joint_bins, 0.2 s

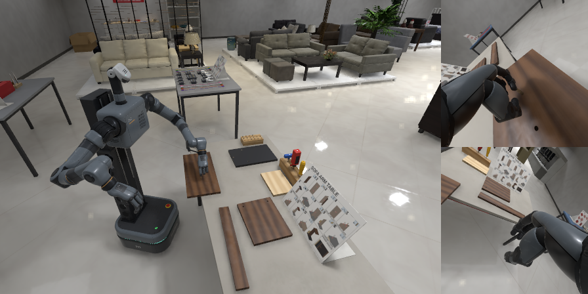R joints -30 54 49 126 76 -82 -4, 376 -527 1024, 1 0 -100, 100 8 1, 41, tips 17 18 123, 26 76 125, 6 76 124, -15 76 121. L joints 27 39 -51 102 56 -47 -16, 521 26 766, 3 -9 -100, -41 91 -9, 7, tips 17 -30 108, 25 -63 109, 6 -43 75, -13 -40 67. Torso joints 649. Base. Camera 927 -1120 1799, -19 81 -56, 98 22 -1

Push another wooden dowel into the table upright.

128 128 128 128 128 128 128 109 128 128 128 128 128 128 128 128 128 128 128 128 127 126 127 124 129 132 124 19 128 128 128 128 128 128 128 128 128 128 128 128 128 128 128 128
